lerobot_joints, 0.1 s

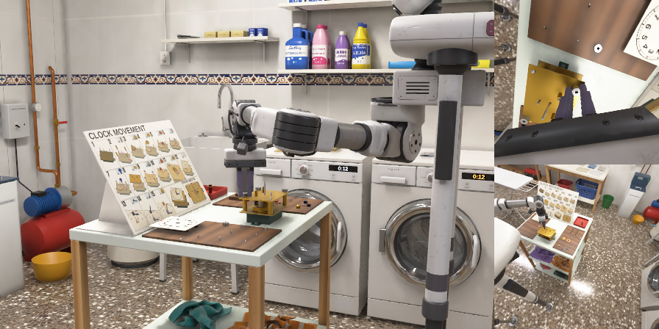R joints -68 97 83 123 81 92 3, 640 38 80, 1 0 -100, 86 51 0, 14. Torso joints 623. Base. Camera 53 1456 403, 37 -91 -16, -93 -38 0
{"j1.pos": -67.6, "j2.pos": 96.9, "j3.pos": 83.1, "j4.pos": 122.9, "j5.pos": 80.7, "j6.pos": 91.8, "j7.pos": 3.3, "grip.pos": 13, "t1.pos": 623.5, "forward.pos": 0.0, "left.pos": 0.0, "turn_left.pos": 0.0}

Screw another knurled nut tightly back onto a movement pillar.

{"j1.pos": -67.1, "j2.pos": 94.8, "j3.pos": 82.0, "j4.pos": 123.0, "j5.pos": 82.0, "j6.pos": 94.2, "j7.pos": 34.2, "grip.pos": 0, "t1.pos": 622.8, "forward.pos": 0.0, "left.pos": -0.2, "turn_left.pos": 0.0}
